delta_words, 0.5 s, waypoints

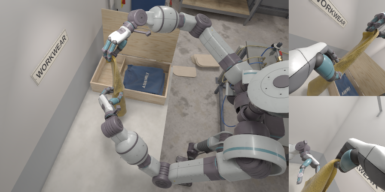R -129 677 666, -37 82 -44, -54 -57 -62, 0, tips 18 52 151, 25 70 154, 5 68 154. L -111 873 586, 42 35 84, 90 -1 -44, 39, tips 21 -28 153, 30 -87 155, 6 -87 154. Base. Camera 2146, 5 84 54, 100 -6 0

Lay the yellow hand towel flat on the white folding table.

R down 1 tipaway 0t507529486i504478491m501491496 L right 4 down 4 away 7 tipaway 0 close 8t500495500i500504500m500503500 B500500500
